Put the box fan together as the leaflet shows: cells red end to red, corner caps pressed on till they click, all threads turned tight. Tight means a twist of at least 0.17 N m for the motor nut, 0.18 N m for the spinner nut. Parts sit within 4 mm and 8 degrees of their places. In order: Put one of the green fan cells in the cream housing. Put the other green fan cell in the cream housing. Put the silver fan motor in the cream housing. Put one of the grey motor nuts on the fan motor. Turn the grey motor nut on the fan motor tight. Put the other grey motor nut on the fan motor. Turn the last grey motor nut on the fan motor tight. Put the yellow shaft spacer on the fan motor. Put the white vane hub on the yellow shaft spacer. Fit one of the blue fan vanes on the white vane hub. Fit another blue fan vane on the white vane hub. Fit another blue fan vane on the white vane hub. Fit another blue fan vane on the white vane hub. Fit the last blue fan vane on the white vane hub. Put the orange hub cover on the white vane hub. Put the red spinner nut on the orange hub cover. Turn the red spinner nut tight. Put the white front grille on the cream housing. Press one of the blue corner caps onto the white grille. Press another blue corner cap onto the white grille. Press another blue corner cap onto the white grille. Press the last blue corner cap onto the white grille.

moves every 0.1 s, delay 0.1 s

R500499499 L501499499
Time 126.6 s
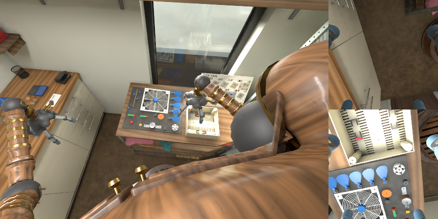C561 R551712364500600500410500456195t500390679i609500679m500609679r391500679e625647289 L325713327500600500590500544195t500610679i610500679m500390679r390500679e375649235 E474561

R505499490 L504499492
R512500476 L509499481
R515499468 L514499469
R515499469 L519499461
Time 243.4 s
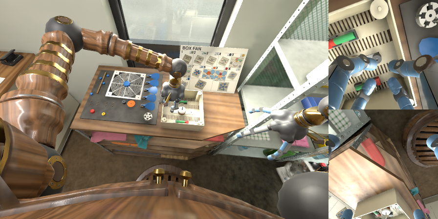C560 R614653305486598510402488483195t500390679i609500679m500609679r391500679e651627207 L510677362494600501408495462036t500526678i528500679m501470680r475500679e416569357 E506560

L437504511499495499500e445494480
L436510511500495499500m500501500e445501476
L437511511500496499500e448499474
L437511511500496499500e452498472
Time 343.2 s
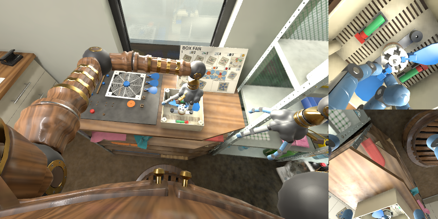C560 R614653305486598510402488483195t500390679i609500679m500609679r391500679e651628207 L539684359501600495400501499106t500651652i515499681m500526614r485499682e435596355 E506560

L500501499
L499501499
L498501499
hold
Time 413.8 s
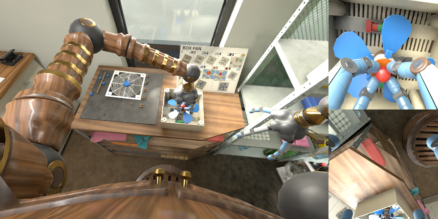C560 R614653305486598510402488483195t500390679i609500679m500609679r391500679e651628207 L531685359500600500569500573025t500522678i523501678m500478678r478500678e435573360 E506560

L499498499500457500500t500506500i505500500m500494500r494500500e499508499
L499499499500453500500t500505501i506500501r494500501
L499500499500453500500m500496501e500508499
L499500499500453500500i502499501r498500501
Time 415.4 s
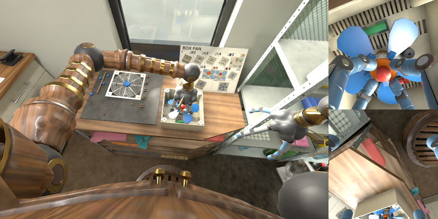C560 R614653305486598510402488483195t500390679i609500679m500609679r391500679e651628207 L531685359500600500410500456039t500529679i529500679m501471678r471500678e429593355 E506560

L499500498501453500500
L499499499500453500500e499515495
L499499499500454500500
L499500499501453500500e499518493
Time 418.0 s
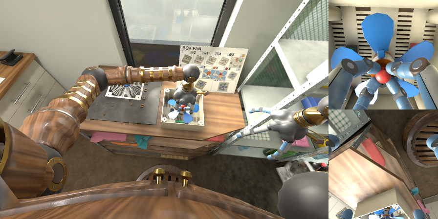C560 R614653305486598510402488483195t500390679i609500679m500609679r391500679e651628207 L531685359500600500566500425022t500520678i520500678m500479677r479500677e427613347 E506560

L499498499500532500500m500511494e501485507
L499498499500545500500t500491496i487501493m500512494r513500494
L499498499500549500500t500490495i485501492m501514492r515499492e502478510
L499498499500549500500t500489494i484501491m501516491r517499491
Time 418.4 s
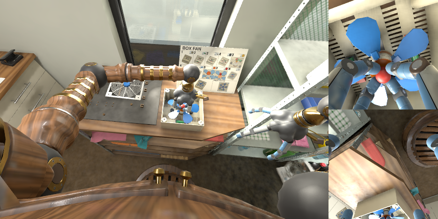C560 R614653305486598510402488483195t500390679i609500679m500609679r391500679e651628207 L531685359500600500530500405021t500520678i520499678m499479677r479500678e427609350 E506560

L499498499500548500500t500488494e502480508
L499498500500547500500t500489494r516499491
L499499500500547500500m501515492e503483506
L499499500500547500500i485501492m501514492r515499492
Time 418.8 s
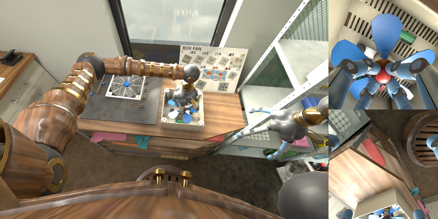C560 R614653305486599510402488483195t500390679i609500679m500609679r391500679e651628207 L531685359500600500456500410021t500520678i520499678m499479677r479500678e428600353 E506560

L499499500500547500500e503485505
L499499500500547500500
L499499499500547500500e505484505
L499499499500547500500
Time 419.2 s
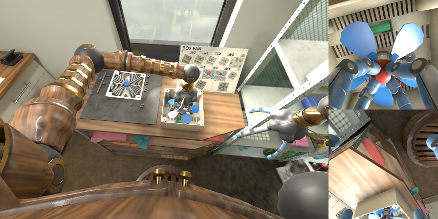C560 R614653305486598510402488483195t500390679i609500679m500609679r391500679e651628207 L531685359500600500407500463021t500520678i520499678m500479677r480500678e429593356 E506560

L499499499500547500500e505485504
L499499499500546500500
L500500499500547500500e505488503
L500500499500547500500
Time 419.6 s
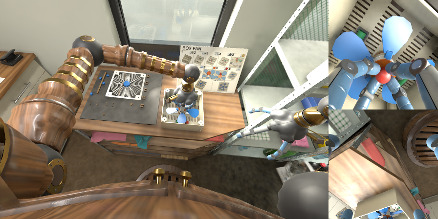C560 R614653305486599510402488483195t500390679i609500679m500609679r391500679e651628207 L531685359500600500406500534021t500519678i520499678m499479677r479500678e431586357 E506560

L500500499500547500500e504490502
L500500499500547499500
L499500499500547500500e504489502
L499500499500547500500
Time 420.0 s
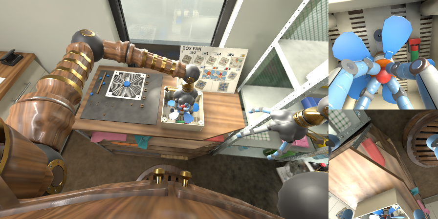C560 R614653305486599510402488483195t500390679i609500679m500609679r391500679e651628207 L531686359500600500453500588021t500519678i520499678m499479677r480500678e432581358 E506560

L500500499500547500500i486502492m502514492r514498492e505489502
L499500498500547500500
L499500498500547500500
L499500498499547500500e505493501
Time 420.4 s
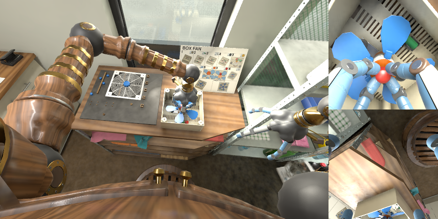C560 R614653305486598510402488483195t500390679i609500679m500609679r391500679e651628207 L531685359500600501524499597021t500519678i520499677m500479677r480500677e434576359 E506560

L499500498499536500500t500489494i485502492m502515492r515498492
L499500498500517500500
hold
hold
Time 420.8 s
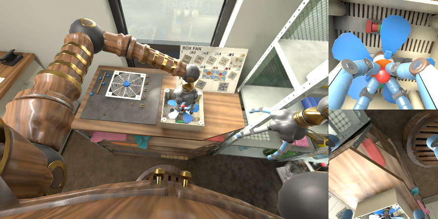C560 R614653305486599510402488483195t500390679i609500679m500609679r391500679e651628207 L531685359500600501569500573021t500519677i520499678m500479677r480499677e435573360 E506560

hold
L499499499t500492496i489502495m501511495r511498495
L499498499t500498499i497500499m500503499r503500499
L499497499t500501500i501500500m500499500r499500500
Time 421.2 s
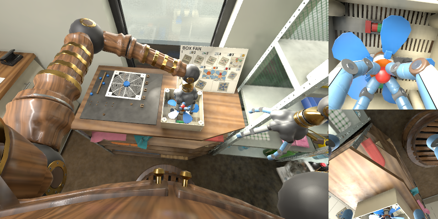C560 R614653305486598510402488483195t500390679i609500679m500609679r391500679e651628207 L531685359500600500569500572021t500519678i520499678m500479678r480499678e435573360 E506560

L499497499500496500500t500501500i501500500r499500500
L499498499500479500500t500501499i501500499m500499499r498500499e500502500
L498498499500462500500t500502499i502500499m500498499r498500499
L498498499500455500500t500506500i505500499m499495500r495500500e498508499
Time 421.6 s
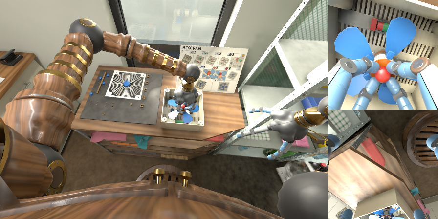C560 R614653305486598510402488483195t500390679i609500679m500609679r391500679e651628207 L531685359500600500551500586026t500522678i523499678m500477678r477499677e435573360 E506560

L499499499500453499500t500507501i506500500m500494501r495501501
L499500499500453500500i505500501m500496501r496501501e497512498
L499500499500453500500
L500500499500453500500r498500501e500509499
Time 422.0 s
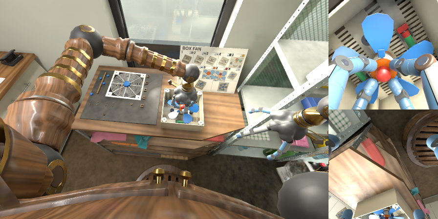C560 R614654305486598510402488483195t500390679i609500679m500609679r391500679e651628207 L531685359500600500481500598038t500529679i529499678m500471678r472500678e433578359 E506560

L499500499500453500500i500501501
L499499500501453500500
L499499499500453500500m500499501e499511498
L499499499500454500500
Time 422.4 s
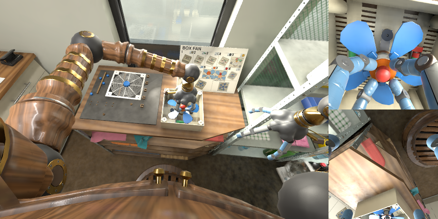C560 R614653305486598510402488483195t500390679i609500679m500609679r391500679e651628207 L531685359500600500420500559039t500530679i529500679m500471678r471500679e431583358 E506560

L499499499500454500500
L499500499500453500500e498514497
L499500499500453500500
L499500499500453500500e498514496
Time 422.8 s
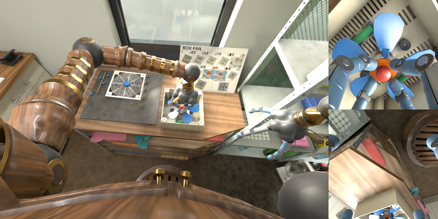C560 R614653305486598510402488483195t500390679i609500679m500609679r391500679e651628207 L531685359500600500400500490040t500530679i529500679m500470679r471500679e430588357 E506560

L499499499501453500500
L499499499501453500500e498514496
L499500499500454500500
L499499499500454499500e498516495
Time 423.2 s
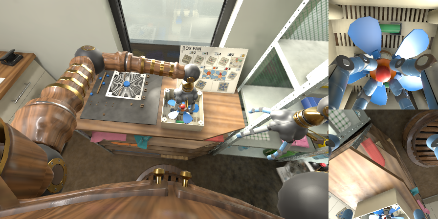C560 R614653305486598510402488483195t500390679i609500679m500609679r391500679e651628207 L531685359500600500433500426040t500530679i529500679m500470679r471500679e429595355 E506560

L499500499500453500500
L499499499500453500500e500517494
L498500499501453500500
L499499499501453500500e500518493
